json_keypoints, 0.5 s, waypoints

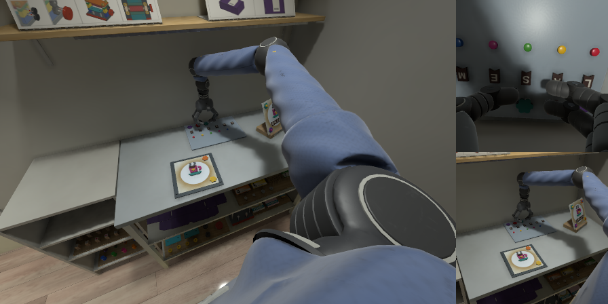R 927 -577 855, 2 1 -100, 34 94 1, 35, tips 0 -29 159, 15 28 160, -15 28 160. Camera 120 -62 1490, 54 -48 -69, -66 -75 0
{"arm": {"points": [924.8, -578.0, 974.8, 917.5, -603.2, 854.5, 936.0, -551.6, 855.1], "thumb": [0.0, -29.4, 158.9], "index": [15.2, 27.8, 160.0], "middle": [-15.2, 27.9, 160.1]}}

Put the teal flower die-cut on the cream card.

{"arm": {"points": [967.8, -605.9, 953.4, 961.6, -633.2, 833.5, 980.5, -581.1, 833.5], "thumb": [0.0, -30.0, 158.9], "index": [15.2, 27.9, 159.9], "middle": [-15.2, 27.8, 160.0]}}
